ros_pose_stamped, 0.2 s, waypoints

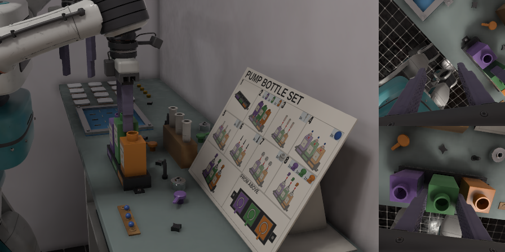R 361 18 129, 0 0 -100, 14 -99 0, 51. L 250 160 229, 0 0 -100, 91 -42 0, 59. Base. Camera 307 -1092 509, 18 93 -33, 98 -18 2
right_pose: {position: {x: 0.3606, y: 0.0181, z: 0.1287}, orientation: {x: 0.998, y: 0.068, z: 0.000, w: 0.000}}
right_gripper: {position: 0.0515}
left_pose: {position: {x: 0.2496, y: 0.1597, z: 0.2288}, orientation: {x: -0.844, y: -0.536, z: -0.001, w: 0.001}}
left_gripper: {position: 0.0595}
base: {forward: 0.0000, left: 0.0000, turn_left: 0.000}

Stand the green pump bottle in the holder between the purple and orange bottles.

right_pose: {position: {x: 0.3598, y: 0.0184, z: 0.1308}, orientation: {x: 0.998, y: 0.067, z: -0.001, w: 0.000}}
right_gripper: {position: 0.0454}
left_pose: {position: {x: 0.2496, y: 0.1597, z: 0.2289}, orientation: {x: -0.844, y: -0.536, z: -0.001, w: 0.000}}
base: {forward: -0.0002, left: 0.0000, turn_left: 0.000}
